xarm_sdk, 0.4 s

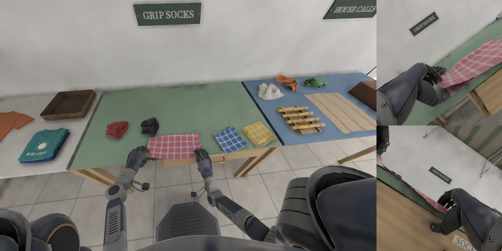R 419 -99 781, 89 17 -42, 41 8 91, 54, tips 15 12 124, 21 82 125, 4 82 125, -13 82 121, -27 84 109. L 430 187 835, 56 -19 -81, -79 17 -59, 32, tips 15 -23 125, 21 -70 125, 4 -70 125, -13 -71 122, -27 -73 109. Base. Camera 106 -9 1491, 61 -7 -79, -12 -99 0
right.set_servo_cartesian([419.0, -98.5, 780.8, 114.8, 0.0, 101.0])
right.set_gripper_position(482)
right.move_thumb(15.0, 12.3, 124.3)
right.move_index(20.8, 81.6, 125.4)
right.move_middle(4.1, 81.9, 125.3)
right.move_ring(-12.7, 81.9, 121.4)
right.move_little(-27.3, 83.5, 109.0)
left.set_servo_cartesian([429.6, 186.9, 835.4, -143.9, -3.0, -104.6])
left.set_gripper_position(281)
left.move_thumb(15.2, -23.3, 124.6)
left.move_index(21.0, -70.1, 125.5)
left.move_middle(3.9, -70.0, 125.0)
left.move_ring(-12.6, -70.7, 121.8)
left.move_little(-27.5, -72.6, 109.1)
base.move(0.0, 0.0, 0.0)

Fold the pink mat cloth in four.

right.set_servo_cartesian([419.9, -99.3, 788.7, 120.9, -0.2, 101.0])
right.set_gripper_position(198)
right.move_thumb(15.0, 29.1, 124.4)
right.move_index(20.8, 63.1, 125.6)
right.move_middle(4.0, 63.9, 125.8)
right.move_ring(-12.7, 64.1, 121.5)
right.move_little(-27.3, 69.4, 109.1)
left.set_servo_cartesian([429.7, 187.0, 835.3, -143.9, -3.0, -104.6])
left.set_gripper_position(284)
left.move_thumb(15.0, -22.6, 124.6)
left.move_index(21.0, -69.9, 125.5)
left.move_middle(3.9, -70.1, 125.0)
left.move_ring(-12.6, -70.8, 121.8)
left.move_little(-27.4, -72.9, 108.9)
base.move(-0.1, 0.1, 0.0)
